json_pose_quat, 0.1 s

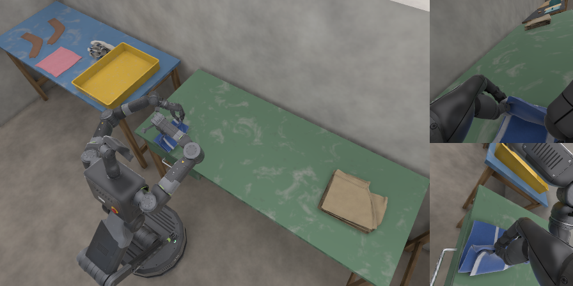R 479 98 912, 6 -22 -97, 42 89 -18, 0, tips 13 38 124, 22 47 125, 5 50 127, -13 47 122, -28 49 110. L 626 81 898, -9 -33 -94, -70 69 -17, 1, tips 19 -37 126, 23 -55 127, 9 -53 127, -13 -47 122, -28 -49 109. Base. Camera -178 -887 2458, 42 36 -83, 58 -81 -6
{"right": {"position": [0.479, 0.098, 0.912], "rotation": [0.052, 0.209, 0.971, -0.102], "gripper": 0.000, "thumb": [0.013, 0.038, 0.124], "index": [0.022, 0.047, 0.125], "middle": [0.005, 0.050, 0.127], "ring": [-0.013, 0.047, 0.122], "little": [-0.028, 0.049, 0.110]}, "left": {"position": [0.626, 0.081, 0.898], "rotation": [0.106, 0.368, -0.914, 0.137], "gripper": 0.001, "thumb": [0.019, -0.037, 0.126], "index": [0.023, -0.055, 0.127], "middle": [0.009, -0.053, 0.127], "ring": [-0.013, -0.047, 0.122], "little": [-0.028, -0.049, 0.109]}, "base": [0.000, 0.000, 0.000]}

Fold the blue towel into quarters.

{"right": {"position": [0.478, 0.114, 0.897], "rotation": [0.061, 0.207, 0.966, -0.140], "thumb": [0.020, 0.077, 0.101], "index": [0.017, 0.025, 0.112], "middle": [0.005, 0.035, 0.118], "ring": [-0.012, 0.047, 0.121]}, "left": {"position": [0.628, 0.095, 0.885], "rotation": [0.121, 0.365, -0.906, 0.178], "gripper": 0.000, "thumb": [0.021, -0.082, 0.100], "index": [0.018, -0.027, 0.113], "middle": [0.005, -0.039, 0.120], "ring": [-0.013, -0.048, 0.122], "little": [-0.027, -0.049, 0.109]}}
